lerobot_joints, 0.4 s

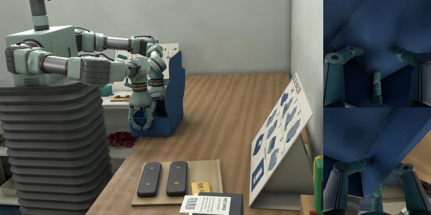R joints 86 22 -101 105 -130 102 -37, 448 -82 43, 0 -10 -100, -1 -100 10, 19, tips 0 -24 146, 11 9 143, -12 8 143. L joints 79 28 -95 102 -132 98 -57, 472 105 17, 0 0 -100, -21 -98 1, 68, tips 0 43 146, 35 -20 145, -38 -22 146. Torso joints 344. Base. Camera 920 -1463 583, -26 92 -30, 97 24 -9
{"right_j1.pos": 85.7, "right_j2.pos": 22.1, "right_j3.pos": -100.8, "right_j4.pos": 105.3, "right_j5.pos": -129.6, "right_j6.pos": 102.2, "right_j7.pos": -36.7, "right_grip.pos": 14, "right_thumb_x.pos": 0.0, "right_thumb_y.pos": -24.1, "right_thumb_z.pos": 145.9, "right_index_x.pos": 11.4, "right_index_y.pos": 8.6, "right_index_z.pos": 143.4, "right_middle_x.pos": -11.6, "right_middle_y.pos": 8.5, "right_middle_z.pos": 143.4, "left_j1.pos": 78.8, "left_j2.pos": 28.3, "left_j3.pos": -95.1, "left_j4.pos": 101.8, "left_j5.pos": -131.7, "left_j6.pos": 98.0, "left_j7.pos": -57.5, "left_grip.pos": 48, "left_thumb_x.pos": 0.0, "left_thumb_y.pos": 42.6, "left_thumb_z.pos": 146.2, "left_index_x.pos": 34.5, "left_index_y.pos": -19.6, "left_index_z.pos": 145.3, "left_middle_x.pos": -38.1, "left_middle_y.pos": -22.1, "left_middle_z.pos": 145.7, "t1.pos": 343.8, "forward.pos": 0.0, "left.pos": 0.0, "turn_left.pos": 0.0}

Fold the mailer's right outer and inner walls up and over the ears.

{"right_j1.pos": 86.1, "right_j2.pos": 22.0, "right_j3.pos": -100.8, "right_j4.pos": 105.3, "right_j5.pos": -129.4, "right_j6.pos": 102.5, "right_j7.pos": -36.9, "right_grip.pos": 0, "right_thumb_x.pos": 0.0, "right_thumb_y.pos": 1.2, "right_thumb_z.pos": 133.4, "right_index_x.pos": -4.3, "right_index_y.pos": -8.0, "right_index_z.pos": 130.9, "right_middle_x.pos": 4.2, "right_middle_y.pos": -8.1, "right_middle_z.pos": 131.0, "left_j1.pos": 78.0, "left_j2.pos": 28.3, "left_j3.pos": -95.5, "left_j4.pos": 101.4, "left_j5.pos": -132.4, "left_j6.pos": 97.4, "left_j7.pos": -57.2, "left_grip.pos": 50, "left_thumb_x.pos": 0.0, "left_thumb_y.pos": 44.0, "left_thumb_z.pos": 146.8, "left_index_x.pos": 37.1, "left_index_y.pos": -21.3, "left_index_z.pos": 146.3, "left_middle_x.pos": -37.3, "left_middle_y.pos": -21.5, "left_middle_z.pos": 146.3, "t1.pos": 343.6, "forward.pos": 0.0, "left.pos": -0.1, "turn_left.pos": 0.0}
